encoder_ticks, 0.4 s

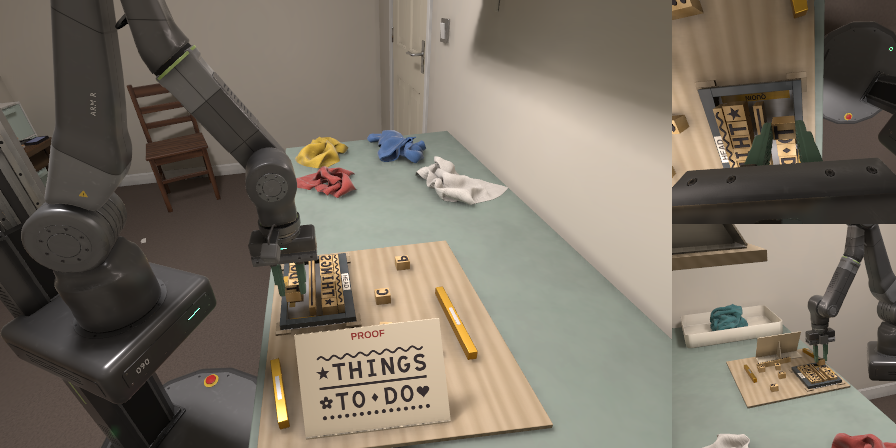R joints -35 32 117 0 31 98, 366 134 65, 0 0 -100, -89 -46 0, 27. Torso joints 431. Base. Camera 681 -294 519, -38 76 -53, 92 39 -9
1652,2411,3382,2049,2399,3159,27,431,0,0,2048

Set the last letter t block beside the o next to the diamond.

1649,2455,3387,2049,2350,3161,25,431,0,0,2048
